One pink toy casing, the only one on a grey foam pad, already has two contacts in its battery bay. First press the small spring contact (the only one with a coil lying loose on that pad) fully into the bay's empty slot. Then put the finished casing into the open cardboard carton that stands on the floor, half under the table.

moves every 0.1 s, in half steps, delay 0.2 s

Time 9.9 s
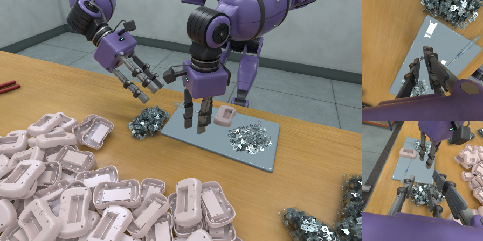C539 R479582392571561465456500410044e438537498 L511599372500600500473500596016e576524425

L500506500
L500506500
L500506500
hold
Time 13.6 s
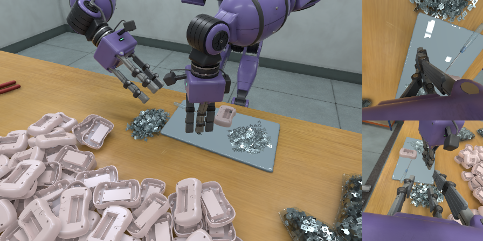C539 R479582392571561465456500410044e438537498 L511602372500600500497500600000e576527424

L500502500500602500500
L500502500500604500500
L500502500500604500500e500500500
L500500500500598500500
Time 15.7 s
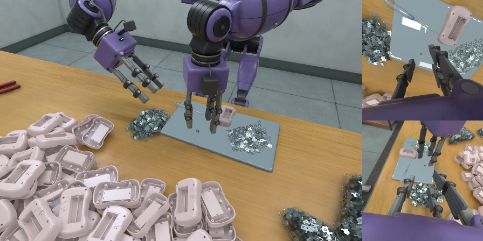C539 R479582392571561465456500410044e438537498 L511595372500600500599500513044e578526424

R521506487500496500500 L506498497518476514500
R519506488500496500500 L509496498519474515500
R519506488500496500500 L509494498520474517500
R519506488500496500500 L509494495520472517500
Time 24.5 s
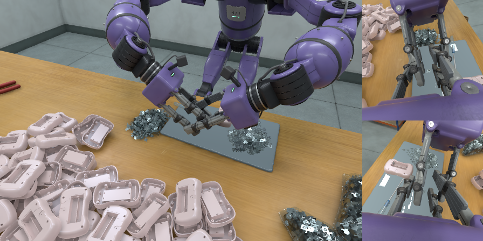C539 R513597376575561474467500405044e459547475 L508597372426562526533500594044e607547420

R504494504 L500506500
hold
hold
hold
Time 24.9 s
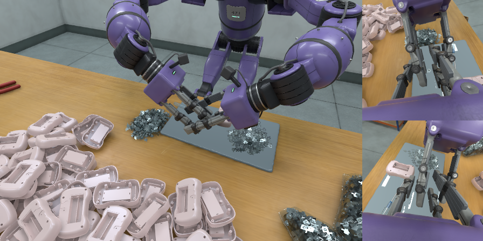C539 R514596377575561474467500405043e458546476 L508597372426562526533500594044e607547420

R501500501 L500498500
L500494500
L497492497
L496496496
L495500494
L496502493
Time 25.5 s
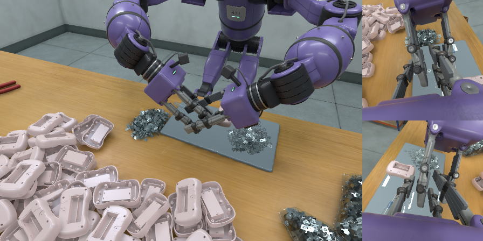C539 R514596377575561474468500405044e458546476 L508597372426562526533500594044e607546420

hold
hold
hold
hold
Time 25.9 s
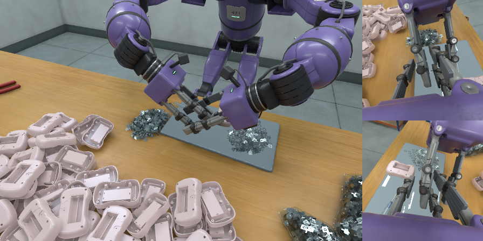C539 R514596377575561474468500405044e458546476 L507597371426562526533500594044e605547420

hold
hold
R500500503 L500500497
R501502504
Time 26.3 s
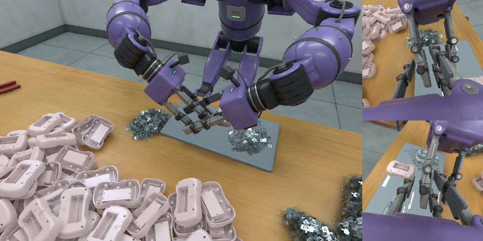C539 R514596377575561474468500405044e458546476 L507597371426562526533500594044e605547420

L499498496
R500500503
R501498504 L499500496
hold
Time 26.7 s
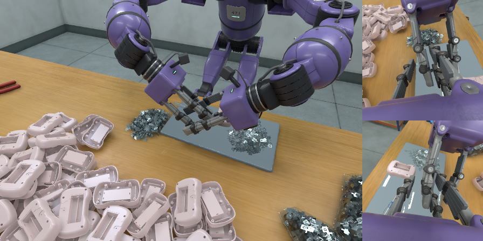C539 R514596378575561474468500405044e457546476 L507597370426562526533500594044e604547420

hold
hold
hold
hold
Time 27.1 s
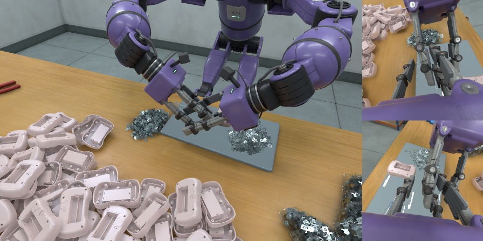C539 R514596378575561474467499405044e457546477 L507597370426562527533499594045e603547420

hold
hold
hold
R501496504 L499496496
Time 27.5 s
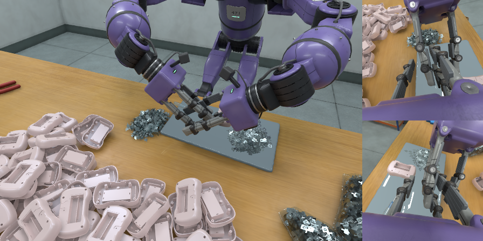C539 R514596378574561474467499405044e457546477 L507597370426562527533499594045e603547420

R501492504 L500490497
R504484504 L501484499
R508482509 L506480500
R515480514503502500500 L512478508499500501500
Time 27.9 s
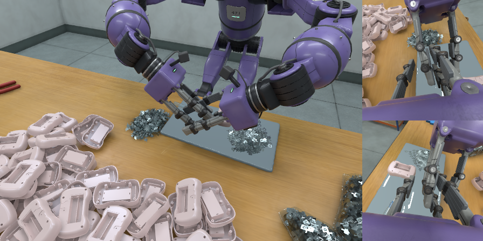C539 R514595378574561474467499406044e456546477 L507596370426562527533499594045e603546420

R524482521503504500500 L522480515499502501500
R545486532 L542484526499504501500
R561492542501502499500 L559490536499506501500
R559496542501504499500 L556494536e574482511
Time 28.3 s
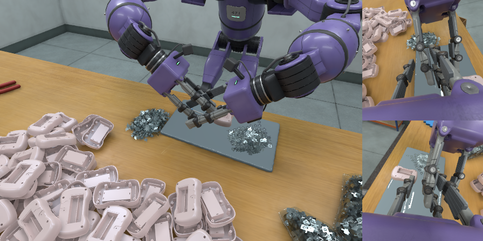C539 R516592380574562473466499406044e454542479 L509592371426562527533499594045e609544420

R545496535 L543498534500506500500
R532500533501504499500 L533500534500506500500
R528502534500506500500e485478516 L529502536500506500500
R526500538500504500500e483476520 L526502538
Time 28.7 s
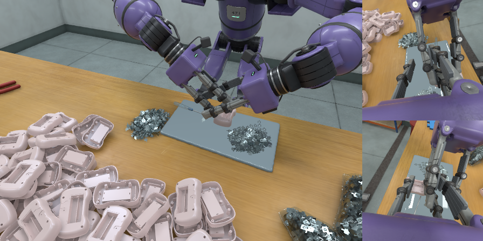C539 R528590389573562471463500407044e449539483 L520590380427562529537500593044e623541422

R523498538500504500500e488480513 L523500538500504500500
R521502532500504500500e491484511 L521502535500506500500
R518502527e494486508 L520502528501506499500
R516500518501504499500 L517502519501506499500
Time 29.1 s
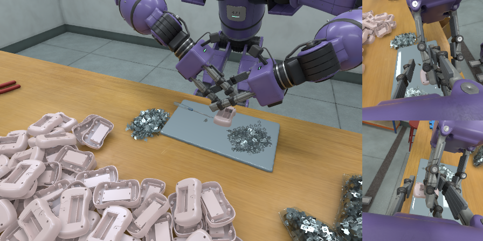C539 R534590396572562468459500409044e446535486 L526590388428562531540501592044e632539425

R516502512501504499500 L516504512500506500500
R514504504500504500500 L511504503501504501500
R510504499500504500500 L507504499501504501500
R506504500500502500500 L503504500
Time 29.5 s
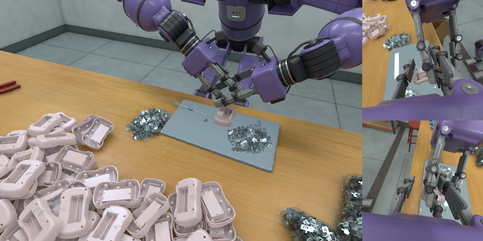C539 R538590401571561466457500410043e445532488 L530591392429562534544500590044e636539426

R503506500 L501504501
hold
L501502499
hold
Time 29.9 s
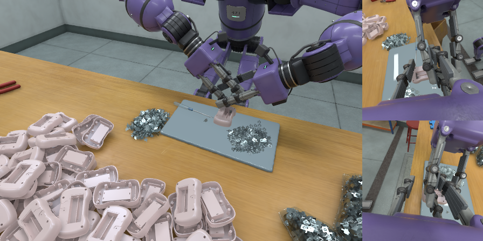C539 R539591401570561464455500411044e446531487 L531592392429561536545500589044e636539426

hold
hold
R497500497 L500500503
R496500496 L501500504
R497500494 L504500504
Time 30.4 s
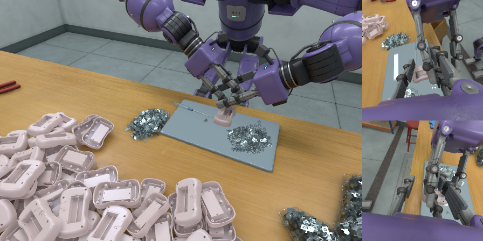C539 R539591401570561465455500411043e446531487 L531592392429561536545500589044e636540426

R499500496 L504500504
R499500496 L503498506
R497500497
R497500497 L501500501
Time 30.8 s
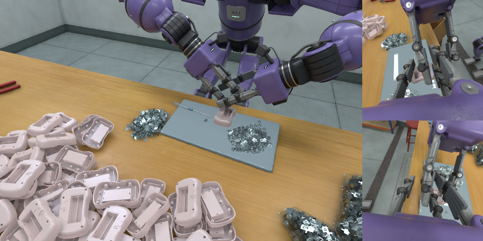C539 R539591400570562465455500411043e446532487 L532592393429561536545500589044e637539427

hold
hold
hold
R493492504 L516484494
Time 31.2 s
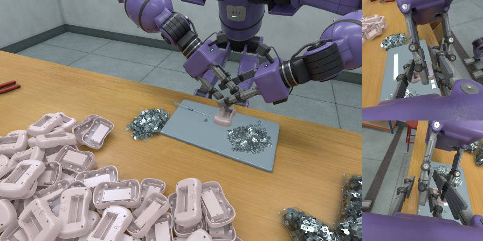C539 R538592399570562465455500411044e446532487 L532592394429561536545500589044e638539427

R484484506 L531470486499502499500
R474474510 L532464482492508497500
R468472512 L519472483486516496500
R461476513 L501488486482522495500
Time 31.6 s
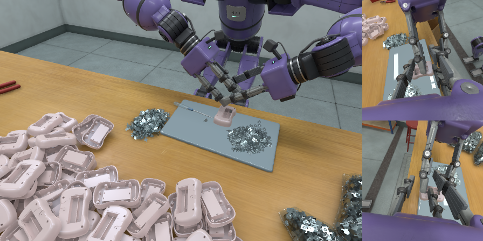C539 R536589400570561464455500411044e445531488 L536588392430562536546501589044e639538428

R458482513499500499500 L488502492479526492500
R457488515499502496500 L482506495479526492500
R457492517499502496500 L479508495478526493500
R455496519499500496500 L479508495478526493500
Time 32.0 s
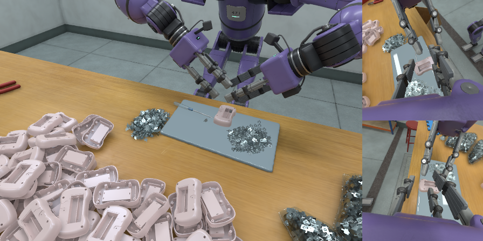C539 R527584403571561464454500411044e440530494 L536585389440570537561510579044e635536426

R454498517499500496500e480502534 L481508493478526493500
R455498516497502497500e479500537 L481508493478526493500
R455496516497502497500 L482508495478526493500
R454498517499500496500 L482506495478526493500e465484494
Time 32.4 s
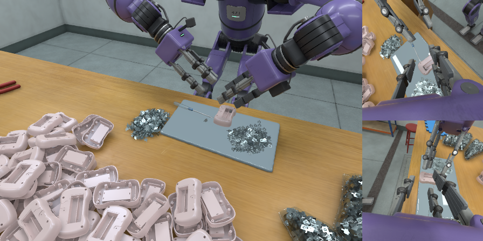C539 R517583407572558462454500411044e435531502 L532587388451579536576519563044e626535423

R454498517499500496500 L481506493478526493500
R455498516499502496500 L481506493478526493500
R457498515497502494500 L481508493478526493500
R454500512496502496500 L481508493478524493500
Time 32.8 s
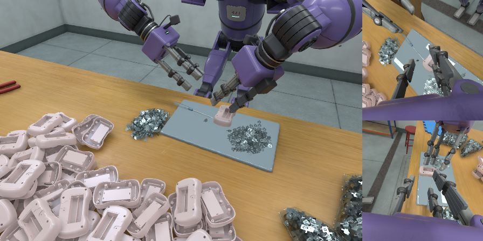C539 R509583410573556461453500412044e431533511 L528588387460586532586523545044e618532421

R453502510497502494500 L481508493478524493500
R452502506496502493500 L481506493478526493500
R453506502495502491500 L481506493478526493500
R452508497494504490500 L481506493478526493500
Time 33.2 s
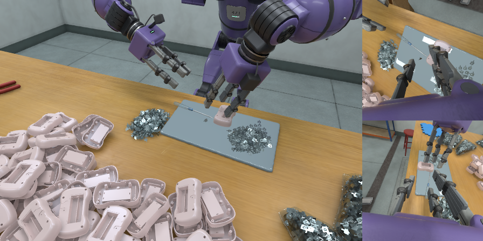C539 R498582413575552458451500413044e428535518 L524590385470593524594524524044e611531421

R453508496494504490500 L482508495478526493500
R453508496494504490500e497516511 L481506493478526493500
R455508495495504488500 L481506493476526494500
R462508496495502491500 L481506493478526493500
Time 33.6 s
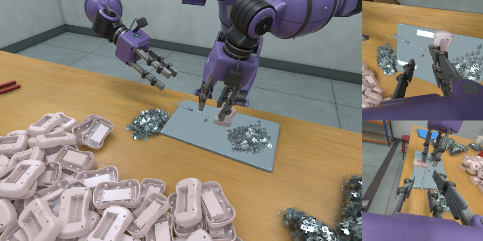C539 R488584413577545454449499414043e427540522 L520592384479597513598521500044e605529420

R473506497497502494500 L481508493478526493500
R485504498 L481506493478526493500
L482506492478526493500
L481506493478524493500
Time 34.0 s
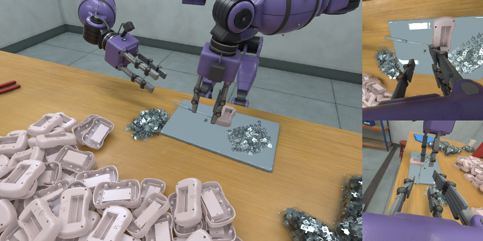C539 R479585412579538451447500415044e426543524 L515593382486599498596513475044e600528420

L481506493479524495500e486488502
L483504493483520496500
L489502497486516496500
L494504500
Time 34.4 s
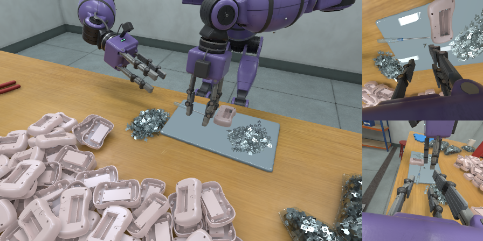C539 R479586412579538451447500415044e426544524 L511594380489598484590503456044e597526421

hold
L500500500500500500500
hold
L500500500
L503508503500502500500
L504516507500504500500
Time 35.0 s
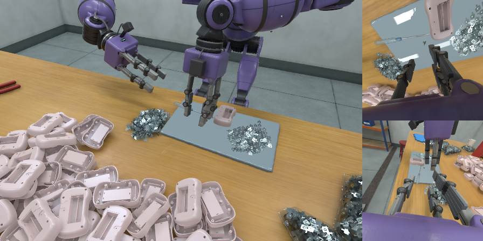C539 R479586412579538451447500415044e426544524 L510595380489597480587500451044e596525421

L503520506
L501518501
L500514500
L500510500
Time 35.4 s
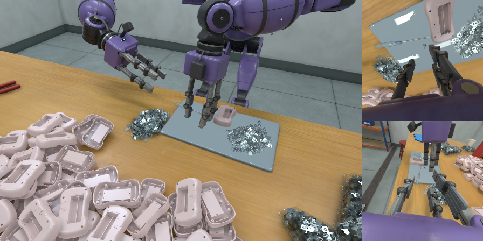C539 R479585412579538451447500415044e426544524 L510598381489597480586500449044e597527421

L500506500
L500504500
hold
L500502500
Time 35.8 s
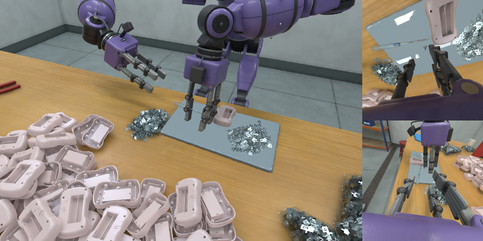C539 R479586412579538451447500415044e426544524 L510600381489597480586500449044e597528421

hold
hold
hold
hold
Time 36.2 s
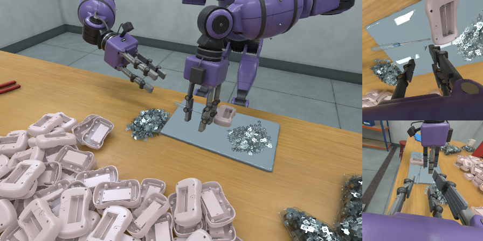C539 R479585412579538451447500415044e426544524 L510600381489597480586500449044e596528421

L499500501
L497500503
L497500505
L497500505
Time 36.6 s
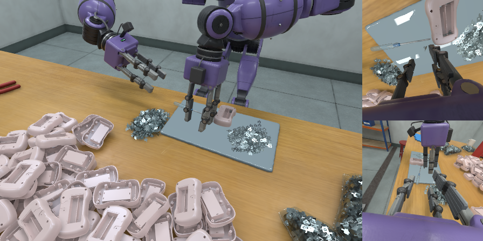C539 R479586412579538451447500415044e426544524 L510600381489597480586500449044e596528421

L497500505500498500500
hold
L497500503500498500500
L497500503500496500500
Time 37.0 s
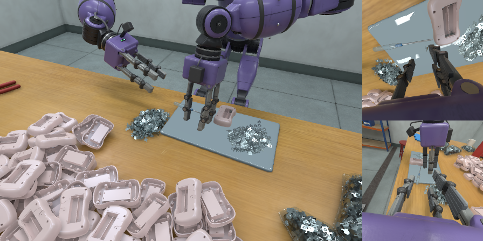C539 R479586412579538451447500415044e426544524 L510600382489597480587500450044e596528421

L497500503500494500500
L496500501500492500500
L497500500500490500500
L497500497500486500500
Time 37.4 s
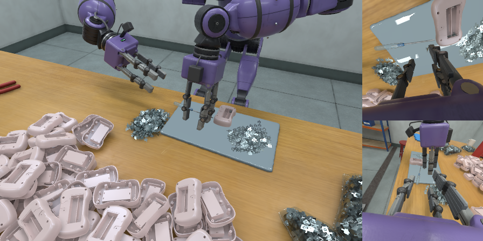C539 R479586412579538451447500415044e426544524 L509600383490597480588500452044e595528421

L497500497500480500500
L497500497500476500500
L499500496500474500500
L500500494500474500500
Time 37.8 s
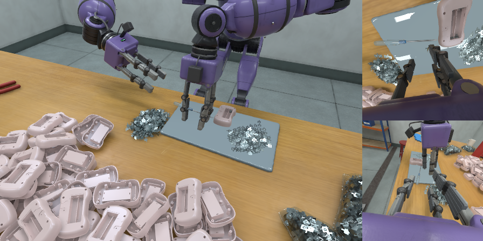C539 R479586412579538451447500415044e426544524 L508600382492597479593500462044e593528421

L502502496500482500500
hold
hold
L500500500
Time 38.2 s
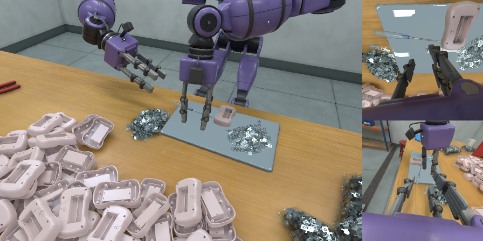C539 R479586412579538451447500415044e426544524 L508600381496597478598500479044e591528421

hold
hold
hold
hold
hold
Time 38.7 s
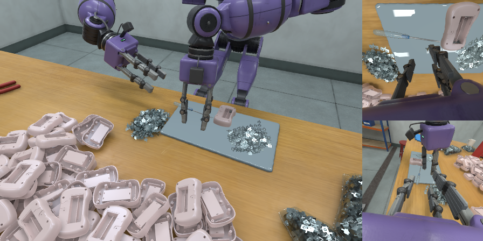C539 R479586412579538451447500415044e426544524 L509600381496597478598500479044e591528421

hold
L499500501
L497500503500498500500
L497500500500486500500
L499500496500472500500
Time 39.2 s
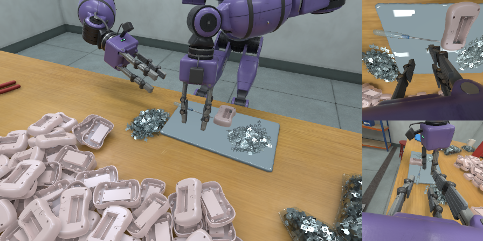C539 R479586412579538451447500415044e426544524 L508600381496597478598500479044e591528421

L502500493500466500500
L503500492500466500500
L505502493500464500500
L503502495500464500500
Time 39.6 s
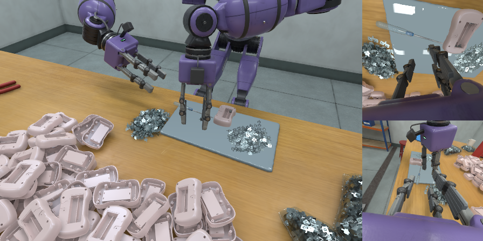C539 R479586412579538451447500415044e426544524 L508600381500597478600500497044e588528422

L505500493500464500500
L505500493499464501500
L506500495500464500500
L506500495500464500500e483494505
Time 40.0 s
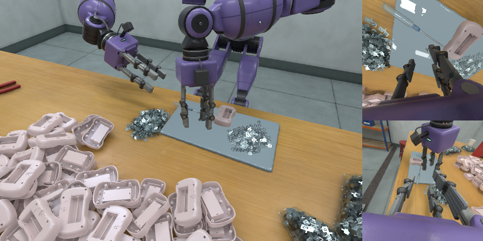C539 R479586412579538451447500415044e426544524 L509600379506598479597500524044e584528422

R500500500499500499500 L506500495500464500500
L507500496499464499500
L507500496499464499500
L506500495500464500500
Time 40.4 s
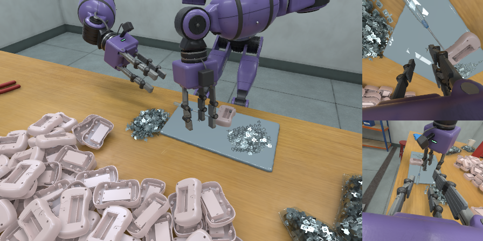C539 R479585412579537451447500415044e426544524 L511600378511598481587500549044e581528423

L506500497500464500500
L507500499500466500500
L504500499500476500500
L501500499500488500500
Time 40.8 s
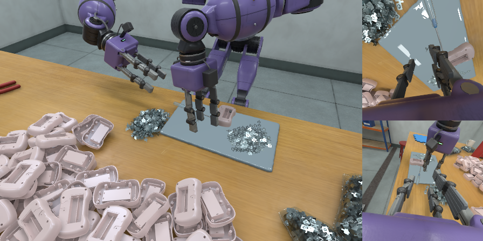C539 R479586412579537451447500415043e426544524 L512600377516597485570500571044e577529424

L501500501
L504500504
hold
hold
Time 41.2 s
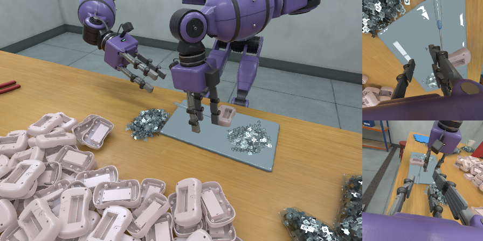C539 R479585412579537451447500415043e426544524 L513600378518598487561499579044e576529424

R500500500 L501498499500498500500
hold
L500500500
L500500500500504500500
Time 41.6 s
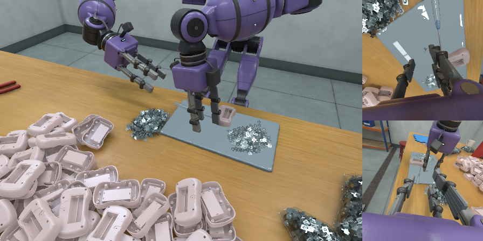C539 R479585412579537451447500415043e426544524 L513600378518597487561499579044e577529424

L497502497500516500500
L497502494500530500500
L493502495500536500500
L490500495500536500500
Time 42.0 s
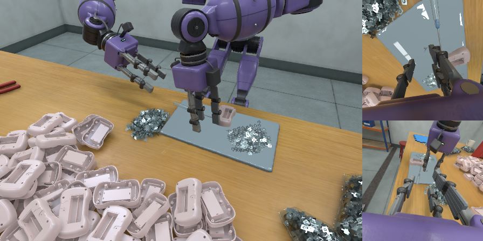C539 R479585412579537451447500415043e426544524 L513600378518597486563499578044e577529424

L487500498500536500500
L486500499499534501500
L492500500
L496500498500498500500
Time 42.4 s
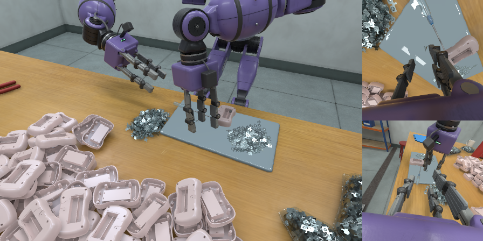C539 R479585412579537451447500415043e426544524 L511600377513597482583499556044e579528423

L497502497500486500500
L499502499500480500500
L501500499500476500500
L500500497500476500500
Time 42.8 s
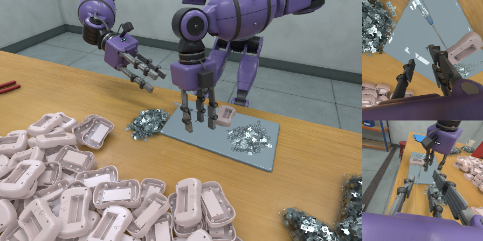C539 R479585412579537451447500415043e426544524 L510600376512597481585500553044e578529423

L500500497500476500500
L501500499500476500500
L503500497500478500500
L501500499500480500500
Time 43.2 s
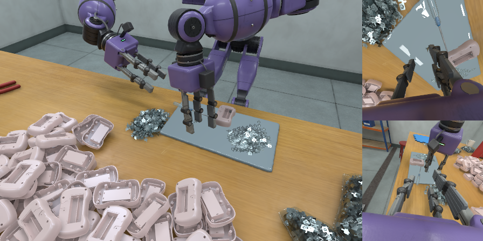C539 R479585412579537451447500415043e426544524 L510600376515597484574500567044e575529424

L501500501500490500500
L500498506500502500500
L495498510503506503500
L486500515507504507500
